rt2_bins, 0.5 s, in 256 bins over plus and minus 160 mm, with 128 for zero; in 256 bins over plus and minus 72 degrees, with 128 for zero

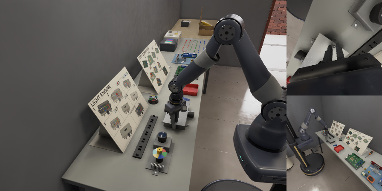R 454 -159 62, 0 0 -100, 73 68 0, 15. Base. Camera 508 721 771, 11 -84 -53, -99 -11 -2

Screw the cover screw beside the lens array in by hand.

0 128 128 127 128 128 128 255 128 128 128
